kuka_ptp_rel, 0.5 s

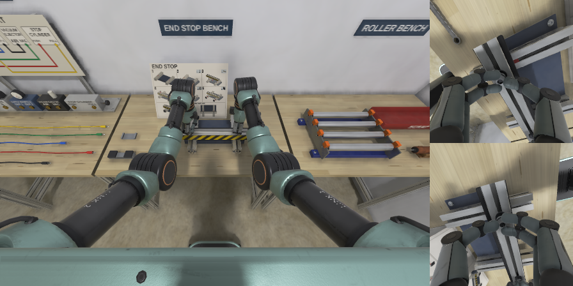R joints 46 -14 55 -10 -102 -161, 631 -108 977, 0 0 -100, -98 19 0, 2, tips 0 -12 129, 12 8 131, -12 7 131. L joints 46 -14 54 -10 -100 160, 632 111 970, 0 0 -100, 88 -47 0, 2, tips 0 11 129, 12 -9 130, -12 -6 130. Torso joints 820. Base. Head 0 54. Camera 128 0 1572, 58 0 -81, 0 -100 0

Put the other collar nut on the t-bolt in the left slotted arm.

R: PTP_REL {A1 -0.31, A2 0.11, A3 -1.13, A4 0.07, A5 1.42, A6 0.12}
R: GRIP(0.0)
L: PTP_REL {A1 0.04, A2 0.00, A3 -0.09, A4 0.01, A5 0.04, A6 0.01}
L: GRIP(0.0)
